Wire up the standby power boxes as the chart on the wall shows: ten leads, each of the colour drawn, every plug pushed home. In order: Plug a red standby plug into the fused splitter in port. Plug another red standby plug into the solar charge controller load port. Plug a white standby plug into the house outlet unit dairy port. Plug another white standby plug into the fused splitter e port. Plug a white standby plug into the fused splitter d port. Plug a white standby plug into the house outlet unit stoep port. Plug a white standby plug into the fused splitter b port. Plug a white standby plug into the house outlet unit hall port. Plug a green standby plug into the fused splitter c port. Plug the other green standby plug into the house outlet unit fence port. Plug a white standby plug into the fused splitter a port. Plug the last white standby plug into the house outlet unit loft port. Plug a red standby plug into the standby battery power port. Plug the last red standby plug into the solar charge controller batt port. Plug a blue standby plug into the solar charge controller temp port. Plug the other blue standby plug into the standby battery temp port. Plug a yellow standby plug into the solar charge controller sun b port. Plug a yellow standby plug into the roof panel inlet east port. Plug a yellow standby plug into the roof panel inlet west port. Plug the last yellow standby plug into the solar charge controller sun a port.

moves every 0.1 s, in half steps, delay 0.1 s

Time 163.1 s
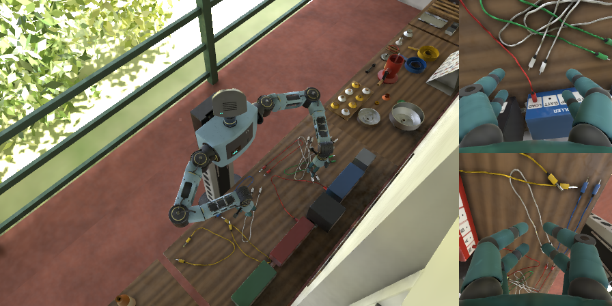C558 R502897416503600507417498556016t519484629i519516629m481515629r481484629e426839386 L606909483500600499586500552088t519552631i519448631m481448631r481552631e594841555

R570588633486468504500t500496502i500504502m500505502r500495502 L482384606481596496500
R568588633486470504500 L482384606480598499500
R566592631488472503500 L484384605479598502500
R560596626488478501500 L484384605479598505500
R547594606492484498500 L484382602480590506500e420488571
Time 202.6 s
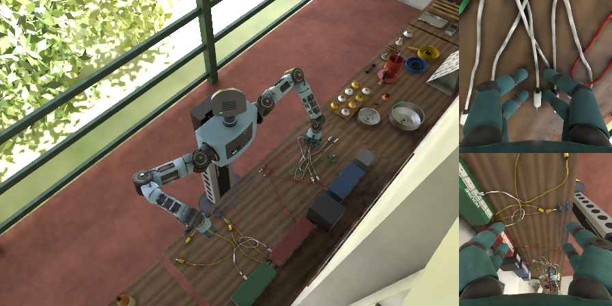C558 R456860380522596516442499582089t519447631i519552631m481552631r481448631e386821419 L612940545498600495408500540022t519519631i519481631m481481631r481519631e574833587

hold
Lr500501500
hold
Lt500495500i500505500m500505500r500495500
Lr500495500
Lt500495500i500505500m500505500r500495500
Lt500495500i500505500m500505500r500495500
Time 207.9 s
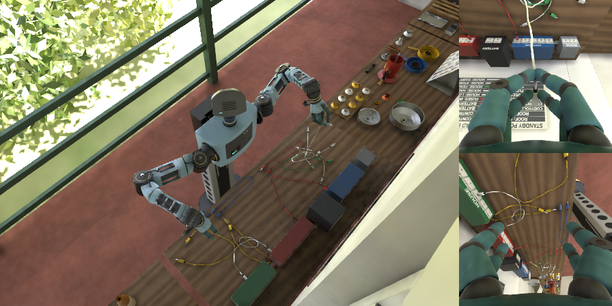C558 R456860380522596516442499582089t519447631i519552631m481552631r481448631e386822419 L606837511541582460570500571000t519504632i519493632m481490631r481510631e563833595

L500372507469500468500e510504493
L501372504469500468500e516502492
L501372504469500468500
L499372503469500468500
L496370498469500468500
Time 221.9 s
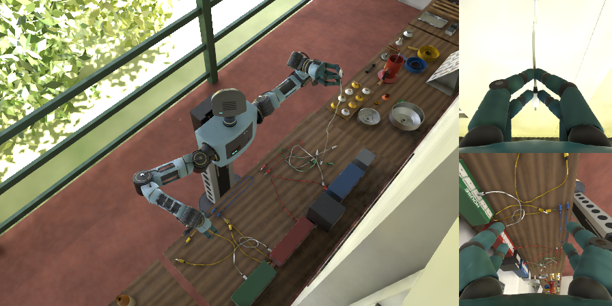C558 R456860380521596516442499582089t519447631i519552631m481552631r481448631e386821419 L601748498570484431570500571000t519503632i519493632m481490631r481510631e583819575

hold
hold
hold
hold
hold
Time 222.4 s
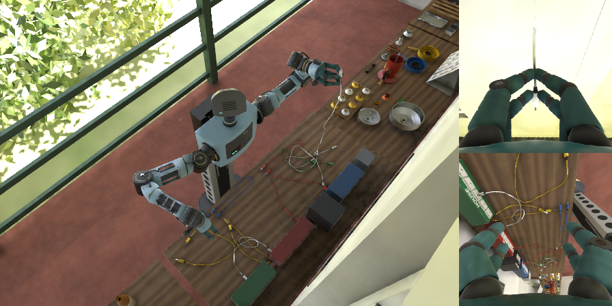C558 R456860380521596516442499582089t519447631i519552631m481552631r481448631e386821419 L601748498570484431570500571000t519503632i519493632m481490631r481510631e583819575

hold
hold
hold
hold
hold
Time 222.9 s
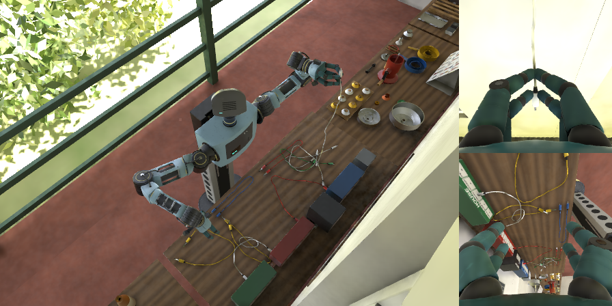C558 R456860380521596516442499582089t519447631i519552631m481552631r481448631e386821419 L601748498570484431570500571000t519503632i519493632m481490631r481510631e583819575

hold
hold
hold
hold
hold
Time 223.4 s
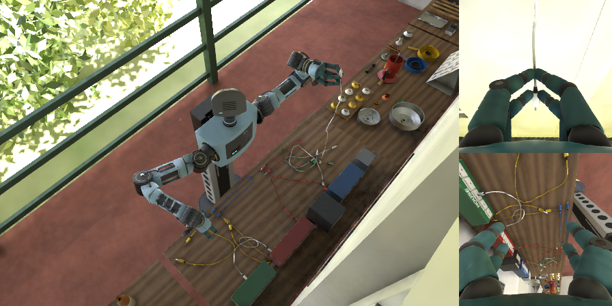C558 R456860380521596516442499582089t519447631i519552631m481552631r481448631e386821419 L601748498570484431570500571000t519503632i519493632m481490631r481510631e583819575

hold
hold
hold
hold
hold
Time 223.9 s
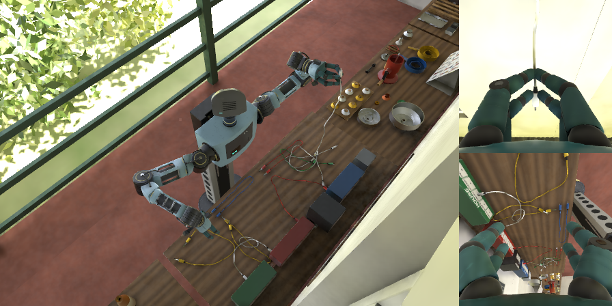C558 R456860380521596516442499582089t519447631i519552631m481552631r481448631e386821419 L601748498570484431570500571000t519503632i519493632m481490631r481510631e583819575

hold
hold
hold
hold
hold
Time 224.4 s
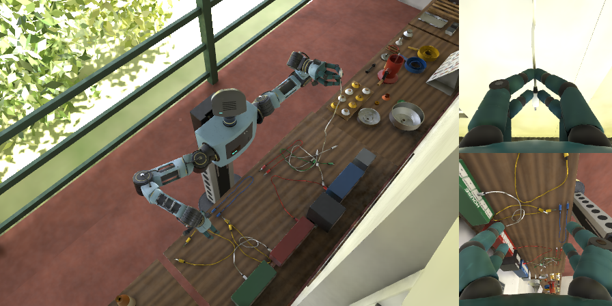C558 R456860380521596516442499582089t519447631i519552631m481552631r481448631e386821419 L601748498570484431570500571000t519503632i519493632m481490631r481510631e583819575

hold
hold
hold
hold
hold
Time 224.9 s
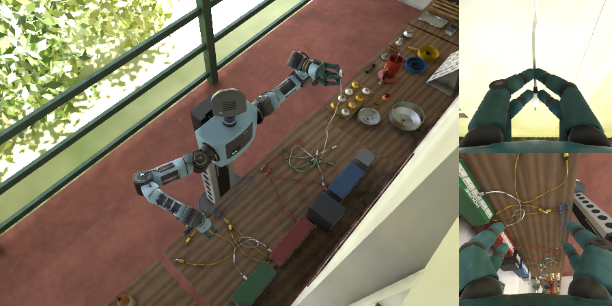C558 R456860380521596516442499582089t519447631i519552631m481552631r481448631e386821419 L601748498570484431570500571000t519503632i519493632m481490631r481510631e583819575

hold
hold
hold
hold
hold
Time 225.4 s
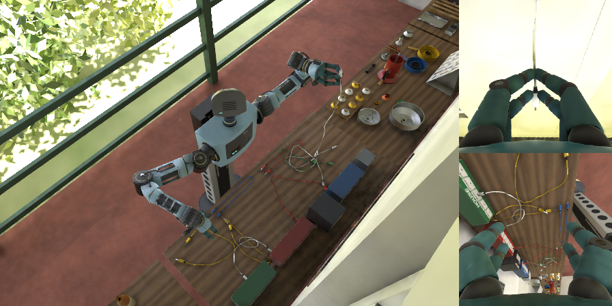C558 R456860380521596516442499582089t519447631i519552631m481552631r481448631e386821419 L601748498570484431570500571000t519503632i519493632m481490631r481510631e583819575

hold
hold
hold
hold
hold
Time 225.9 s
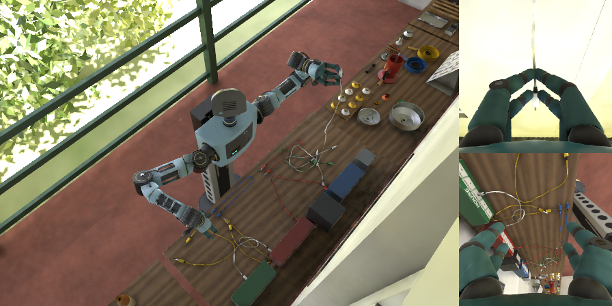C558 R456860380521596516442499582089t519447631i519552631m481552631r481448631e386821419 L601748498570484431570500571000t519503632i519493632m481490631r481510631e583819575

hold
hold
hold
hold
hold
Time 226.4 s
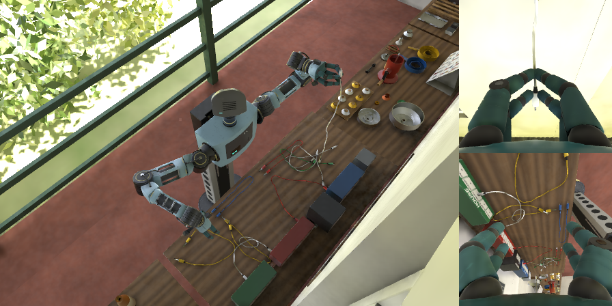C558 R456860380521596516442499582089t519447631i519552631m481552631r481448631e386821419 L601748498570484431570500571000t519503632i519493632m481490631r481510631e583819575

hold
hold
hold
hold
hold
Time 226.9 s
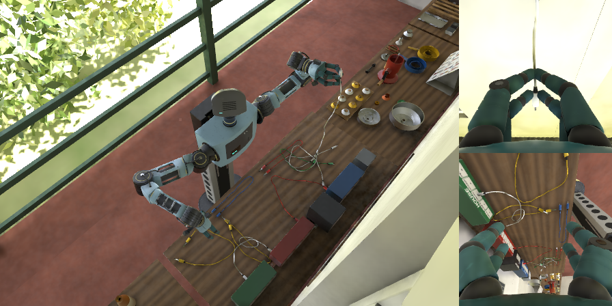C558 R456860380521596516442499582089t519447631i519552631m481552631r481448631e386821419 L601748498570484431570500571000t519503632i519493632m481490631r481510631e583819575

hold
hold
hold
hold
hold
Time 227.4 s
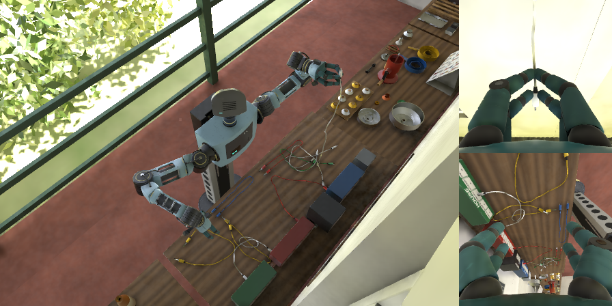C558 R456860380521596516442499582089t519447631i519552631m481552631r481448631e386821419 L601748498570484431570500571000t519503632i519493632m481490631r481510631e583819575

hold
hold
hold
hold
hold
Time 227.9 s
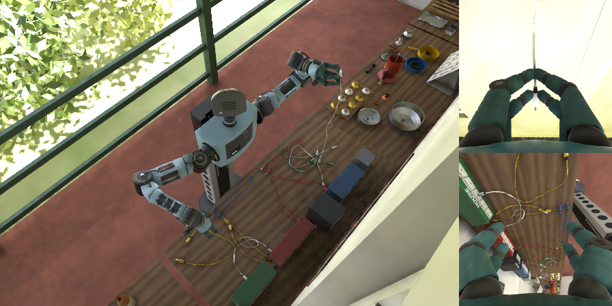C558 R456860380521596516442499582089t519447631i519552631m481552631r481448631e386821419 L601748498570484431570500571000t519503632i519493632m481490631r481510631e583819575

hold
hold
hold
hold
hold
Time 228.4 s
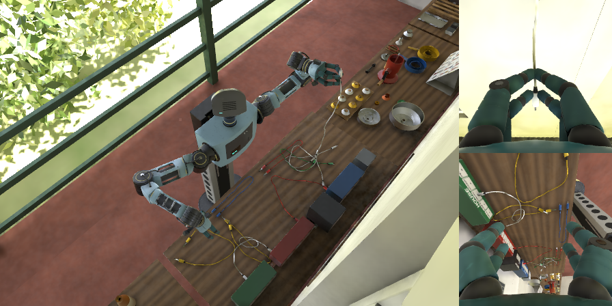C558 R456860380521596516442499582089t519447631i519552631m481552631r481448631e386821419 L601748498570484431570500571000t519503632i519493632m481490631r481510631e583819575

hold
hold
hold
hold
hold
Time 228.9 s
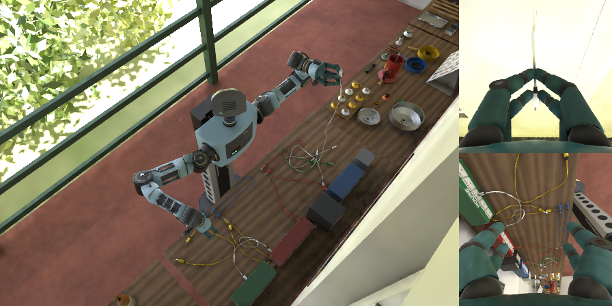C558 R456860380521596516442499582089t519447631i519552631m481552631r481448631e386821419 L601748498570484431570500571000t519503632i519493632m481490631r481510631e583819575

hold
hold
hold
hold
hold
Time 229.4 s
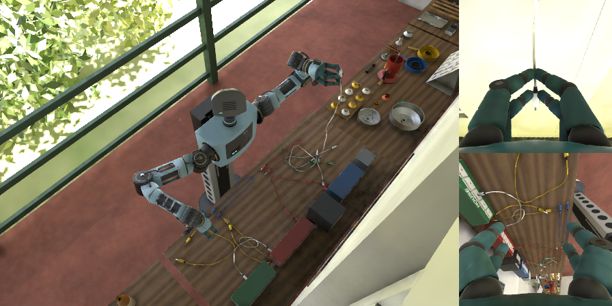C558 R456860380521596516442499582089t519447631i519552631m481552631r481448631e386821419 L601748498570484431570500571000t519503632i519493632m481490631r481510631e583819575

hold
hold
hold
hold
hold
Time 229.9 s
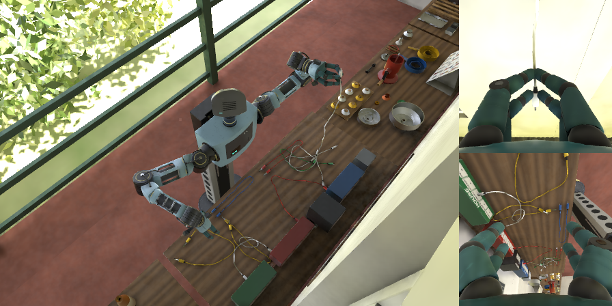C558 R456860380521596516442499582089t519447631i519552631m481552631r481448631e386821419 L601748498570484431570500571000t519503632i519493632m481490631r481510631e583819575

hold
hold
B499497500
B497489500
B495478500
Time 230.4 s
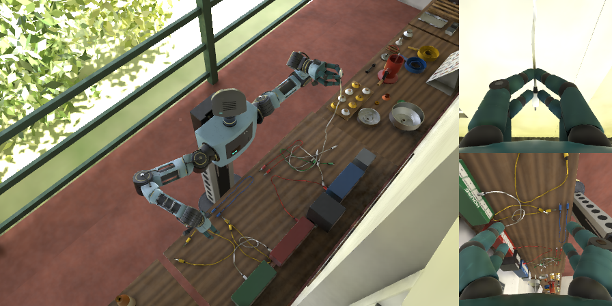C558 R456860380521596516442499582089t519447631i519552631m481552631r481448631e386821418 L601748498570484431570500571000t519503632i519493632m481490631r481510631e583819575

B492466500
B489456500
B487448500
B487443500
B486441500
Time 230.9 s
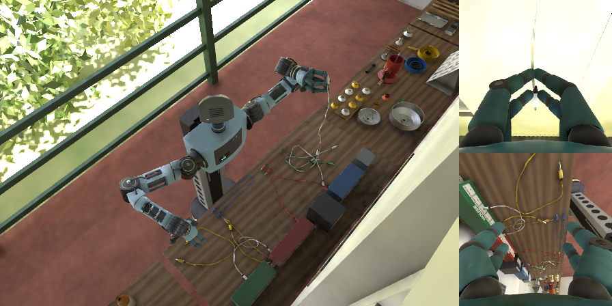C558 R439860369521596516442499582089t519447631i519552631m481552631r481448631e369821408 L584748488570484431570500571000t519503632i519493632m481490631r481510631e566819564

B486442501
B487445501
B488450500
B489457500
B492466500
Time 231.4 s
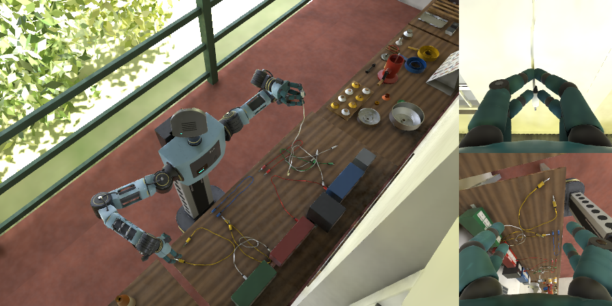C558 R412860352522596516442499581089t519447631i519552631m481552631r481448631e342821391 L556748471571484431570500571000t519503632i519493632m481490631r481510631e539819548

B495478500
L510502508 B497490500
hold
hold
R501498502
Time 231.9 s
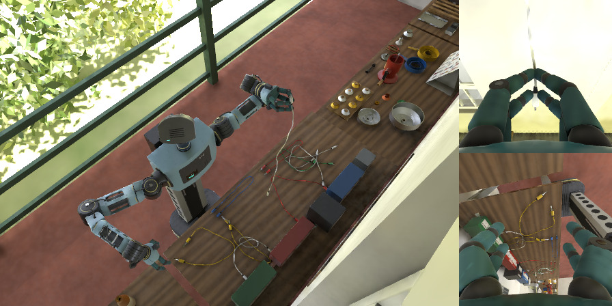C558 R403860347522596516442499581089t519447631i519552631m481552631r481448631e333821385 L547748465571484431570500572000t519503632i519493632m481490631r481510631e530820543

hold
hold
hold
hold
hold
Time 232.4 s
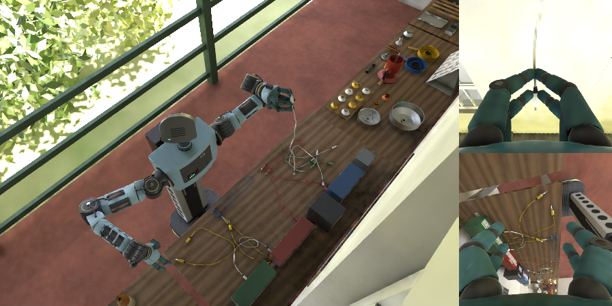C558 R403860347522596516442499581089t519447631i519552631m481552631r481448631e333821386 L548748465571484431570500571000t519503632i519493632m481490631r481510631e530819542

hold
hold
hold
hold
hold
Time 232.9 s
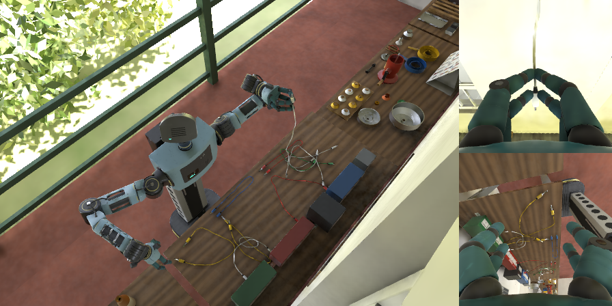C558 R403860347521596516442499581089t519447631i519552631m481552631r481448631e333821385 L548748466571484431570500571000t519503632i519493632m481490631r481510631e530819542

hold
hold
hold
hold
hold
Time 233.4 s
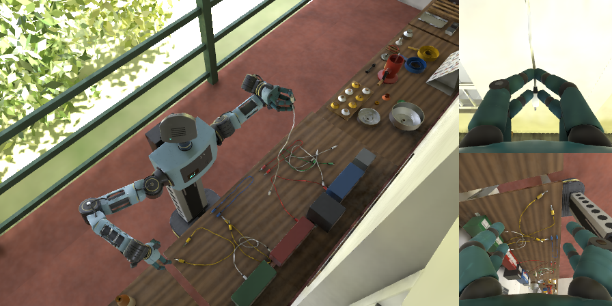C558 R403860347521596516442499581089t519447631i519552631m481552631r481448631e333821385 L548748466571484431570500571000t519503632i519493632m481490631r481510631e530819542

hold
L489506495
L476514485502500503500
L459530472508500509500
L447550461517500515500
